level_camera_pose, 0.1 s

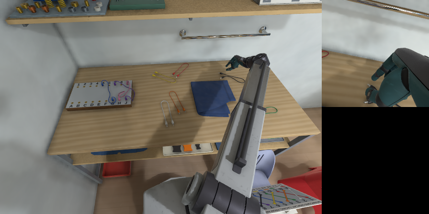R 453 662 832, -45 88 18, 14 -14 98, 4, tips 15 31 122, 16 64 122, 6 36 86, -9 31 78, -18 33 69. Base. Head -5 53. Camera 1606, 0 80 60, 100 0 0
R613665458455588518514486598004t500500500i500500500m500500500r500500500l500500500 B500500500 E500500

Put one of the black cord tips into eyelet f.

R612666458465593512505490599004l500500501
